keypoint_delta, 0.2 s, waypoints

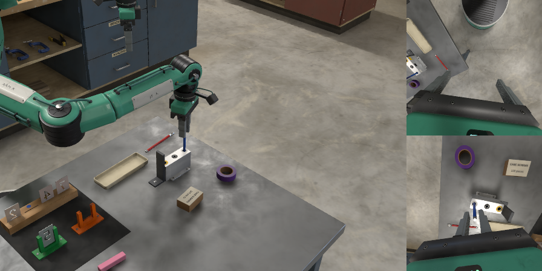R -24 850 1208, 0 100 -1, -34 -1 -94, 22. L -224 688 1494, 0 100 0, -18 0 98, 110. Camera 983, 2 58 81, 100 -4 0

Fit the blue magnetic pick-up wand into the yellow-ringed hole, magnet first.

R499512500501501500501501499 L500500500500500501500500501
